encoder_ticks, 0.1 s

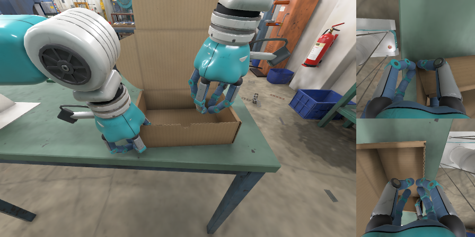R joints 69 33 -69 111 68 -90 -47, 392 -63 111, 13 6 -99, -72 70 -5, 12, tips 0 -13 123, 9 0 124, 0 13 123, -24 0 123. L joints 55 35 -73 116 50 -89 -45, 362 104 22, 17 -2 -98, 68 73 11, 9, tips 0 14 119, 9 0 118, 0 -9 117, -19 0 120. Torso joints 486. Base. Head 0 40. Camera 161 0 269, 77 0 -64, 0 -100 0
2833,2424,1263,3315,2820,1029,1514,12,0,-13,123,9,0,124,0,13,123,-24,0,123,2670,2444,1214,3365,2620,1035,1537,9,0,14,119,9,0,118,0,-9,117,-19,0,120,486,0,0,2048,2048,2503

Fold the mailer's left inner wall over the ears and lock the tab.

2855,2331,1279,3167,2848,1066,1455,3,0,-8,123,4,0,124,0,7,123,-24,0,123,2676,2436,1208,3358,2621,1021,1540,21,0,21,123,14,0,123,0,-15,123,-25,0,123,486,0,0,2048,2047,2502
